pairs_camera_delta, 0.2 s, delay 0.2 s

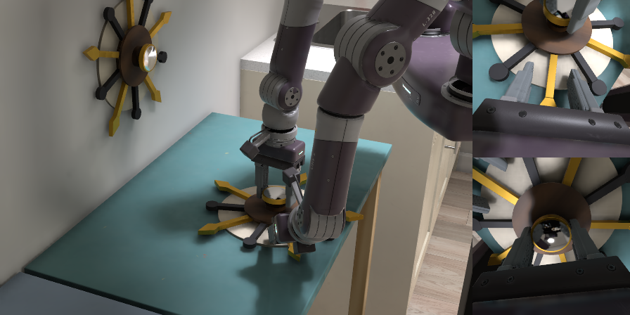R 81 76 1376, -1 90 44, -85 -24 47, 56. L 100 144 1293, -16 22 96, 98 -8 18, 54. Base. Camera 1550, 1 -89 -45

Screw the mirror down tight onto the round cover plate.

R: position x=-1 y=+0 z=+0 rotation rx=+0.0 ry=+0.8 rz=+0.4 grip=+24 | L: position x=+1 y=+5 z=+4 rotation rx=-0.8 ry=+0.2 rz=-0.4
